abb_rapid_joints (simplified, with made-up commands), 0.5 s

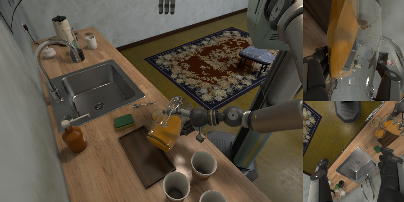R joints 145 -7 -116 78 -70 59 83, 480 80 495, 0 0 -100, 0 100 0, 126, tips 0 -75 145, 23 74 147, 0 74 147, -23 74 147. L joints 10 87 -92 126 69 -17 -119, 408 412 146, 94 0 -33, 33 12 94, 102, tips 0 59 146, 23 -64 147, 0 -60 147, -23 -57 146. Torso joints 915. Camera 350 888 716, 20 -70 -69, -97 -24 -5
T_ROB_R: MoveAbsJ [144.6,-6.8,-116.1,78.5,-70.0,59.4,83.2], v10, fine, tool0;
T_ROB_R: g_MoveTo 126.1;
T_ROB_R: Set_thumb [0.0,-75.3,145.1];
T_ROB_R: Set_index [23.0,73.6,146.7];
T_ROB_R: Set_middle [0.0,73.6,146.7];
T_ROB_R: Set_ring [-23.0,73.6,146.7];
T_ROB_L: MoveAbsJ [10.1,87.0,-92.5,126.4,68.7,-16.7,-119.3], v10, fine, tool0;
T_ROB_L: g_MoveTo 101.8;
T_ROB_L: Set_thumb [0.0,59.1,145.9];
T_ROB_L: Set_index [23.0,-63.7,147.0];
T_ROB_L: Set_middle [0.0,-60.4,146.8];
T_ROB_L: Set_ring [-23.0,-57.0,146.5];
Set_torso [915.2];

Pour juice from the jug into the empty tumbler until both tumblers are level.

T_ROB_R: MoveAbsJ [144.5,-6.6,-115.9,78.7,-70.0,59.2,83.3], v10, fine, tool0;
T_ROB_L: MoveAbsJ [9.5,85.9,-92.7,127.4,72.0,-17.0,-125.6], v20, fine, tool0;
T_ROB_L: g_MoveTo 86.9;
T_ROB_L: Set_thumb [0.0,27.5,144.9];
T_ROB_L: Set_index [23.0,-43.3,149.1];
T_ROB_L: Set_middle [0.0,-36.4,147.8];
T_ROB_L: Set_ring [-23.0,-35.8,147.1];
